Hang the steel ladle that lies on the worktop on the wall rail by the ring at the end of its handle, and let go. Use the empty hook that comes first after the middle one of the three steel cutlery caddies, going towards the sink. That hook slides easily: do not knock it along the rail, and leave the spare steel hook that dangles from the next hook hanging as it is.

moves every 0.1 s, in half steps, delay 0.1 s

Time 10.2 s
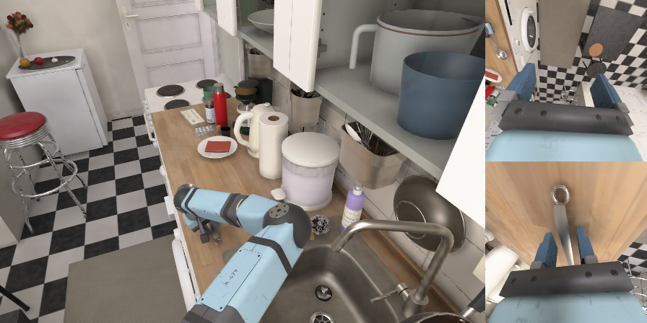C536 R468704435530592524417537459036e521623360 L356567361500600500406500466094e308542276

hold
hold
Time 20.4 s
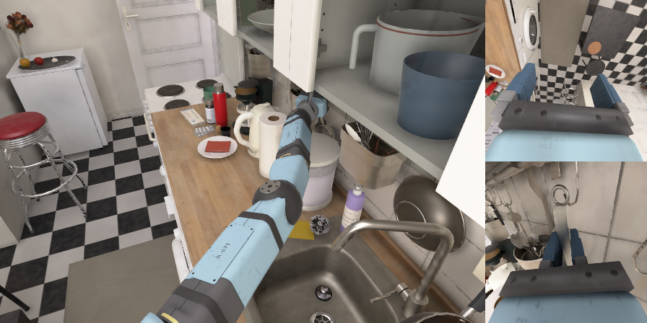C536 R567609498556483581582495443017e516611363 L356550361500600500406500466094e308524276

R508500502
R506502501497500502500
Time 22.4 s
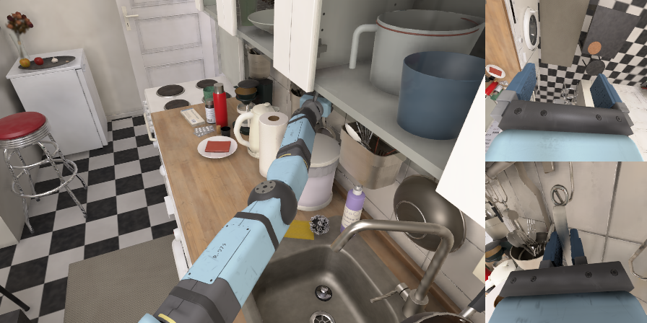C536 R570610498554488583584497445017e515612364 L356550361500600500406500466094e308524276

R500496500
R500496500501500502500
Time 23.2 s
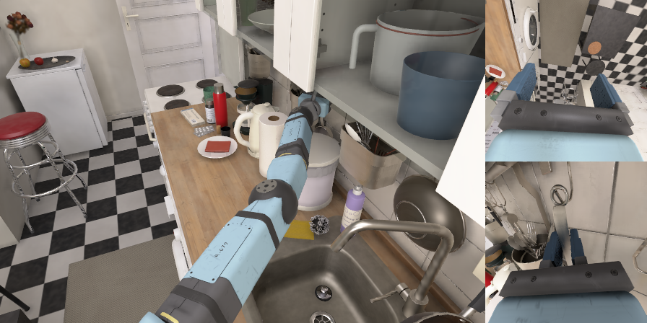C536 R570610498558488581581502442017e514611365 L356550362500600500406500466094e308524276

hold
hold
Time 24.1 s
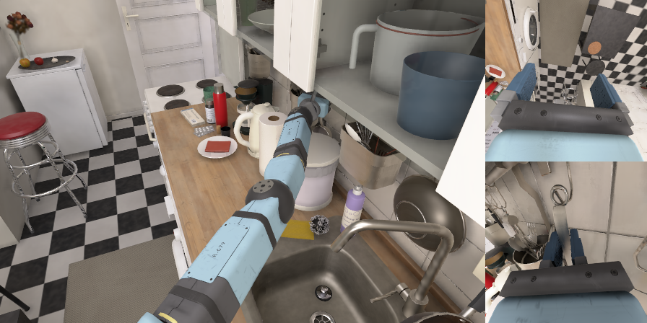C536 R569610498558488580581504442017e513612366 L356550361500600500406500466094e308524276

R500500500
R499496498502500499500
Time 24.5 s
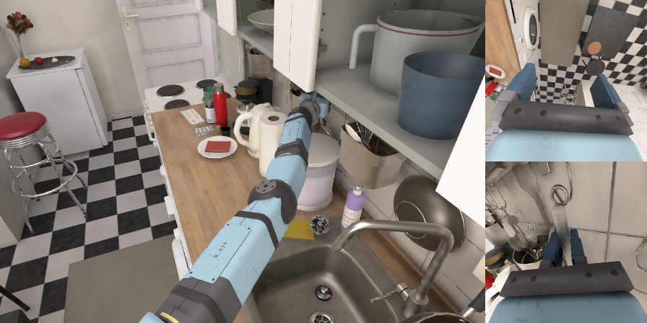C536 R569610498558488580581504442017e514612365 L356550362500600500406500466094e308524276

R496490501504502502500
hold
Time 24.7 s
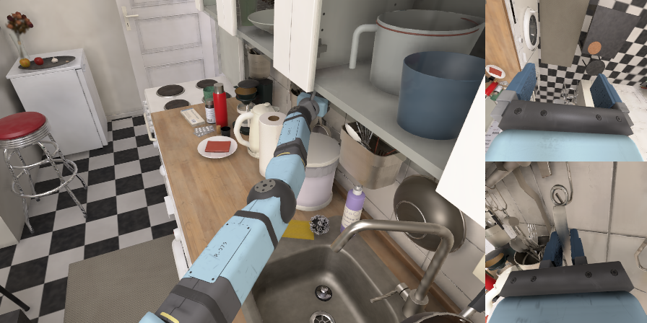C536 R569609498559487580581505441017e513611365 L356550361500600500406500466094e308524276

hold
hold
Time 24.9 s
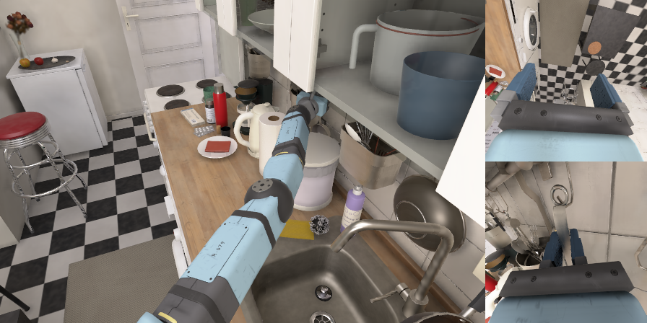C536 R569609498560487579580506441017e512612366 L356550361500600500406500466094e308524276

hold
R500498500499500503500
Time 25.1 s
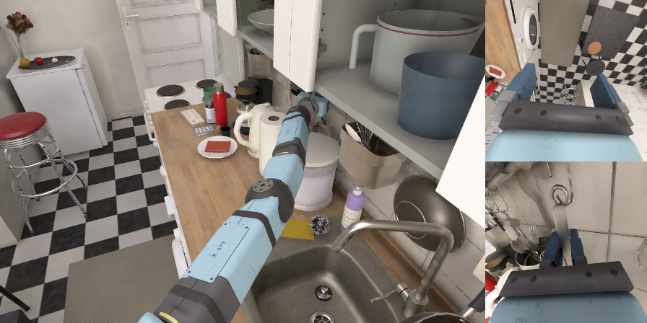C536 R569609498560487579580506441017e512612366 L356550361500600500406500466094e308524276

R498498501
R498498501498500501500
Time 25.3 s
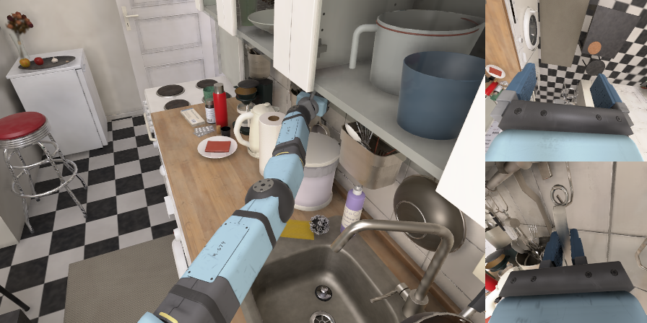C536 R569609499560488579580507441017e512612366 L356550361500600500406500466094e308524276

R498500501498500501500
hold
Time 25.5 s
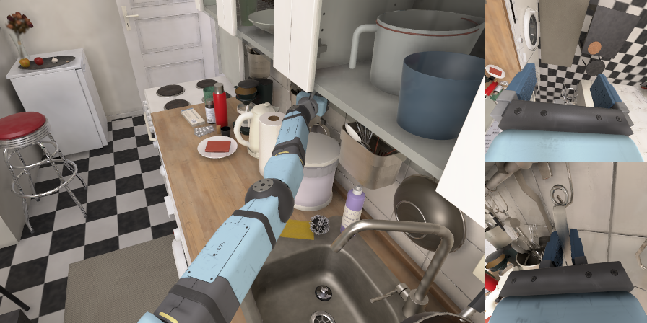C536 R568609499560488579580507441017e512611366 L356550361500600500406500466094e308524276

R500500500
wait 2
R500502500498500504500
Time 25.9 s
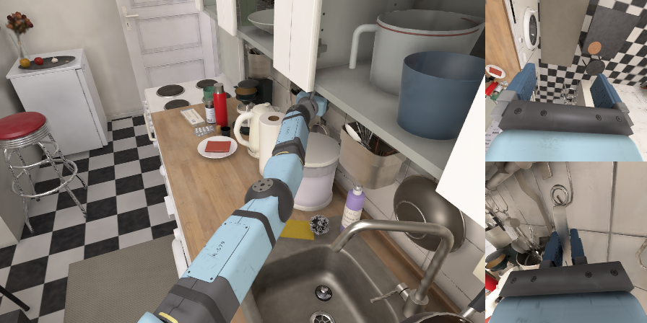C536 R568609499560488579580507441017e512611366 L356550361500600500406500466094e308524276

R501502502
R501504502498500504500
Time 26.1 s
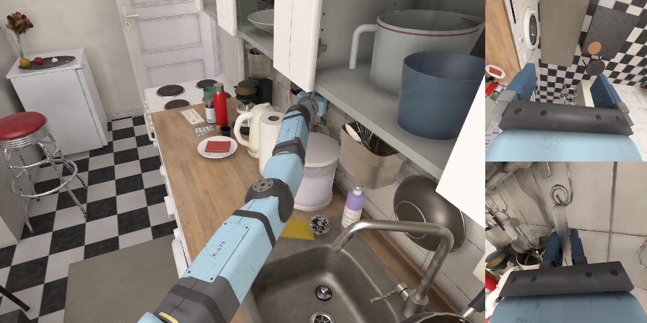C536 R568609499560489579580507441017e512611366 L356550361500600500406500466094e308524276

R503506501
R504506502
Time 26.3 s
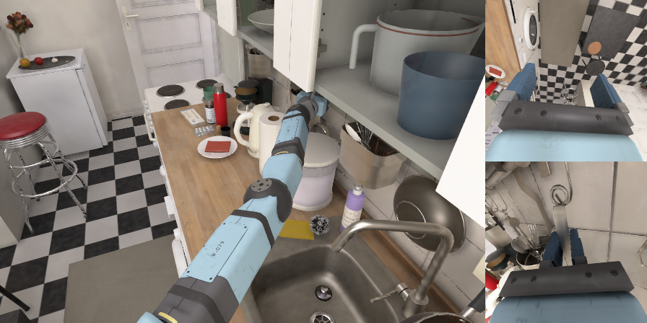C536 R569610499560490579580508441017e511612366 L356550361500600500406500466094e308524276

R504506502
R504508502
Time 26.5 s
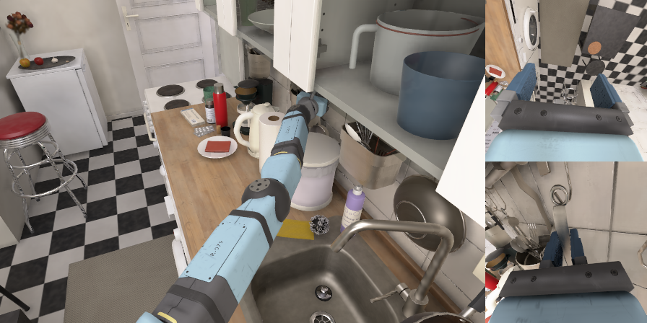C536 R569610499560490579580508441017e511612367 L356550361500600500406500466094e308524276

R506508501
R506508501
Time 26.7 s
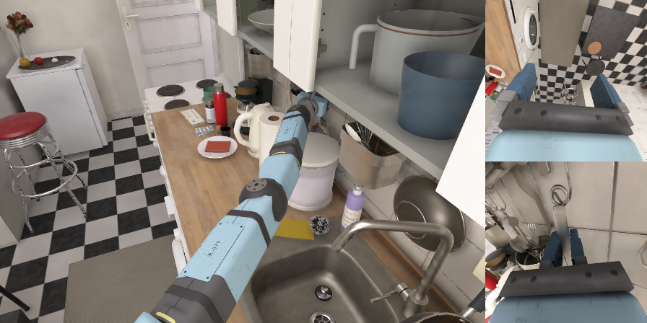C536 R569610499560490579580507441017e509613368 L356550361500600500406500466094e308524276

hold
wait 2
R503504501
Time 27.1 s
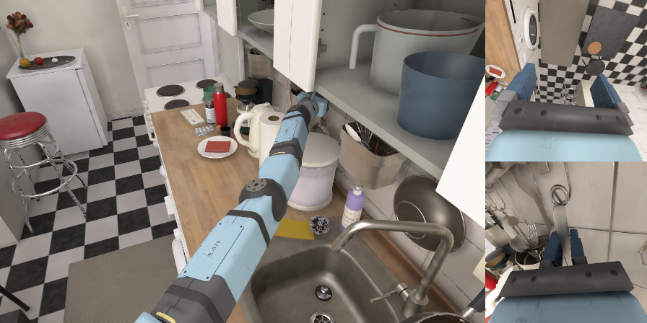C536 R569610499560490580580507441017e509613368 L356550361500600500406500466094e308524276

R500500500500500500510
R500500500500500500507
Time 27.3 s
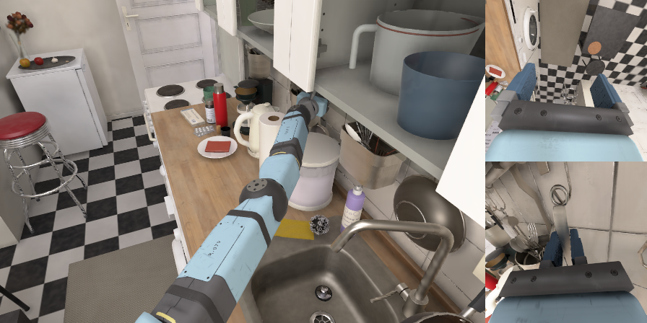C536 R569610499560490579580507441017e509613368 L356550361500600500406500466094e308524276

hold
hold
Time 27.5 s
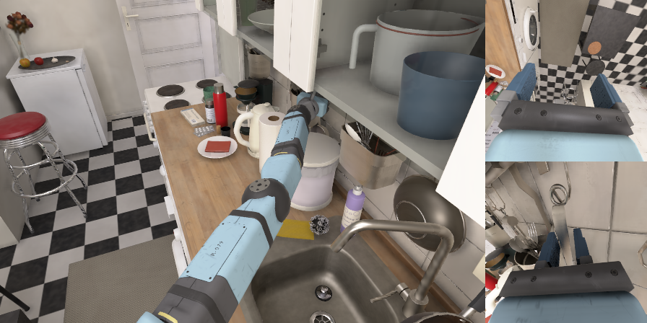C536 R569611499560490579580507440027e510612367 L356550361500600500406500466094e308524276

hold
hold
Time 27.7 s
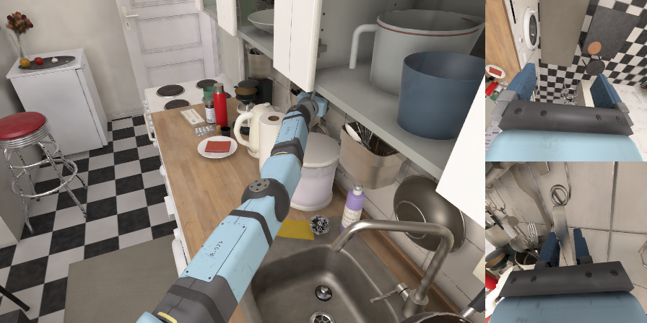C536 R569610499560490579580507441027e510612367 L356550361500600500406500466094e308524276

hold
hold
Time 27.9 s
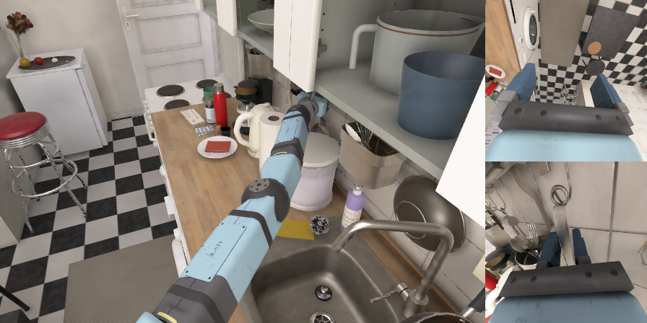C536 R569610499560490579580507441024e510612367 L356550361500600500406500466094e308524276

hold
hold
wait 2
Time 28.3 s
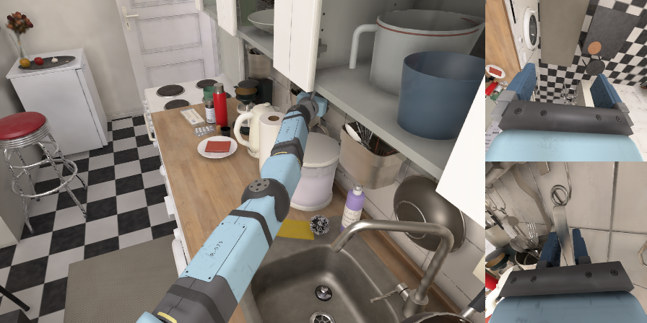C536 R569610499560490579580507441024e510612367 L356550361500600500406500466094e308524276

R500500500500496500500
R500500500499492498500
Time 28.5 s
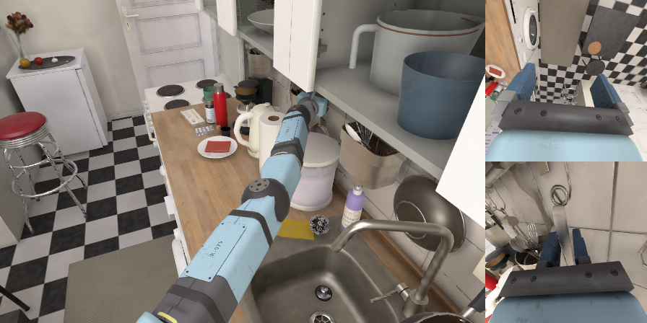C536 R569610499560490580580507441024e510612367 L356550361500600500406500466094e308524276

R501498502501488497500
R499498503502484499500
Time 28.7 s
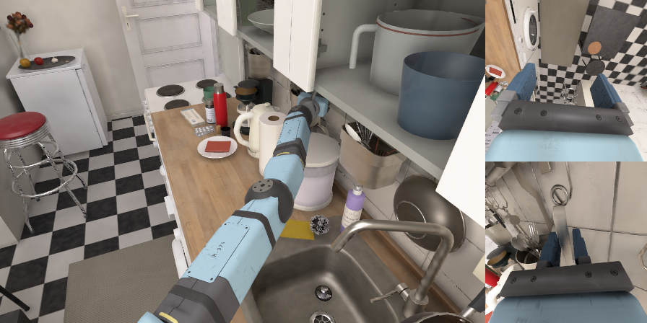C536 R569610499556490582583507444024e512612366 L356550361500600500406500466094e308524276

R498500501502482499500
R498500501502482499500
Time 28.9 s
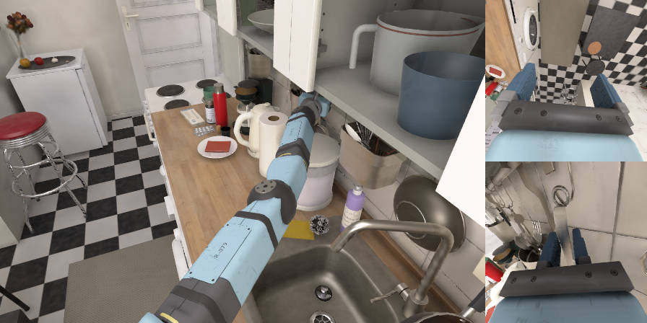C536 R569610499551489585586507449024e513612365 L356550361500600500406500466094e308524276

R498500501501482497500
R500500500501484497500
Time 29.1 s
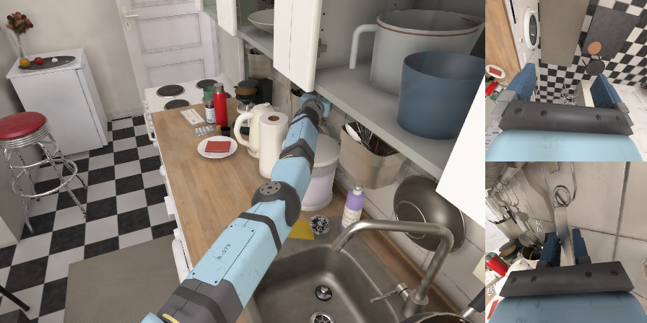C536 R568610500545488589589506455024e515612364 L356550361500600500406500466094e308524276

R498500501500488500500
R498502501500492500500
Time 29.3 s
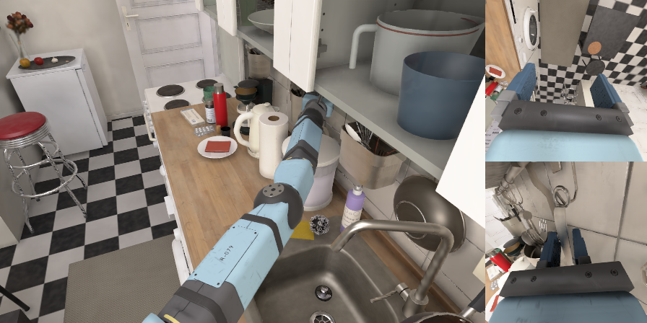C536 R569610500540488591592506461024e517613363 L356550361500600500406500466094e308524276

hold
R500500500500498500500
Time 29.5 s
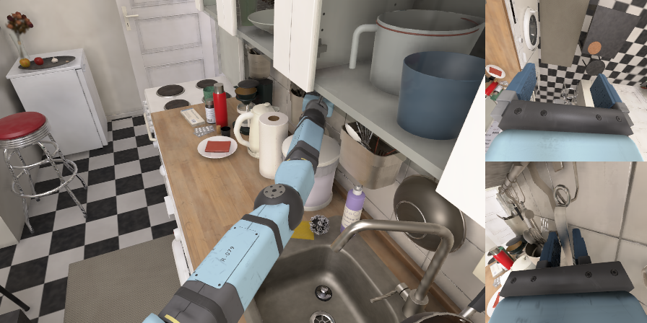C536 R568610500538488592593506463024e517613363 L356550361500600500406500466094e308524276

hold
hold
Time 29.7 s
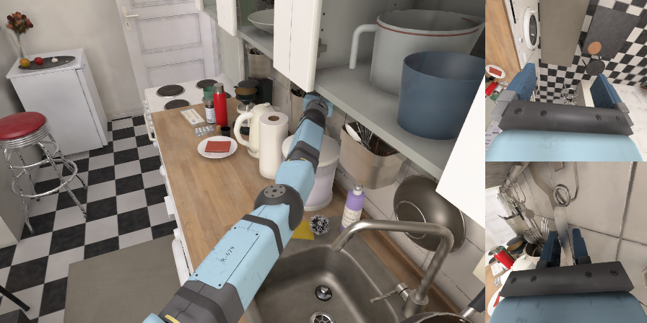C536 R568610500537488592593506463024e517613363 L356550361500600500406500466094e308524276

R500500500500500500476
hold
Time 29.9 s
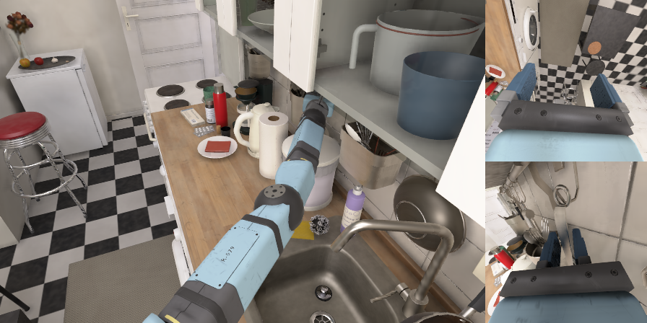C536 R568610500537488592593506463024e517613363 L356550361500600500406500466094e308524276

hold
hold
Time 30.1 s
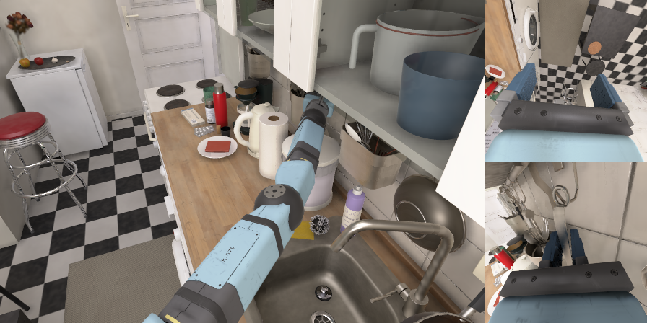C536 R568610500537488592593506463018e517613363 L356550361500600500406500466094e308524276

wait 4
R497498499
R497496499
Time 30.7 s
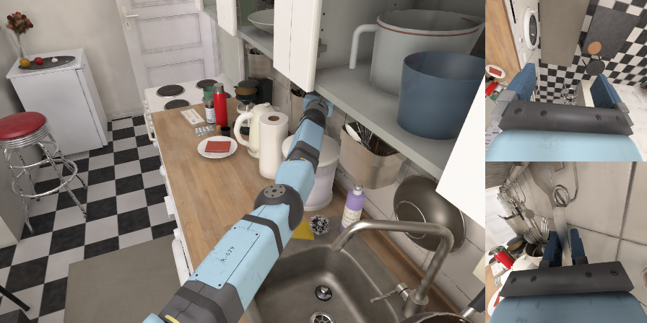C536 R568610500537488592593506463018e517613363 L356550361500600500406500466094e308524276

R497494499
R496492498
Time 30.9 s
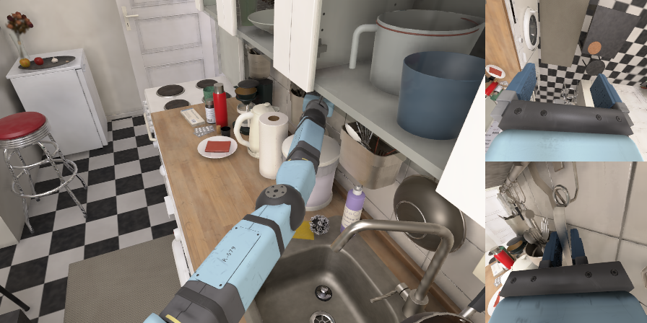C536 R568610500537488592593506463018e517613363 L357550361500600500406500466094e308524276

R496492498499502498500
R499496498500506500500
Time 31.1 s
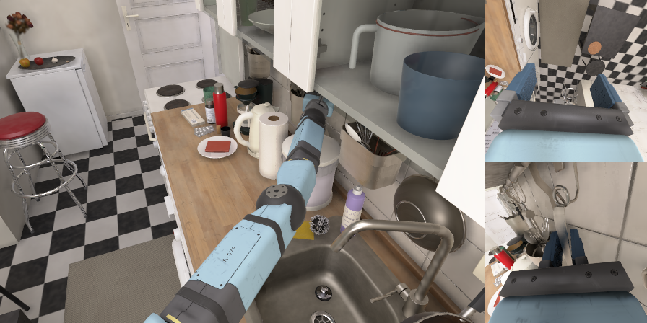C536 R568610500537488592593505463018e518613362 L356550362500600500406500466094e308524276

R500498500500510500500
R501500502500512500500
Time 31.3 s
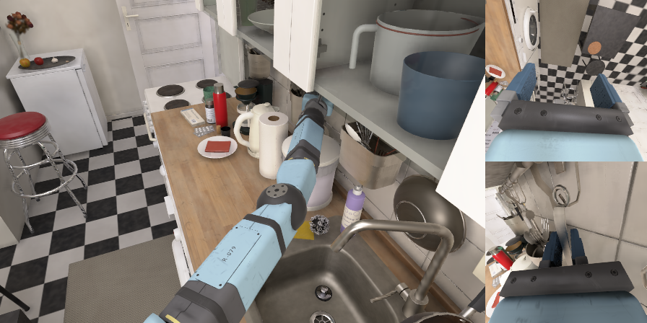C536 R568609500539488591592505461018e518612362 L356550361500600500406500466094e308524276

R504500502499512498500
R503500501501512497500
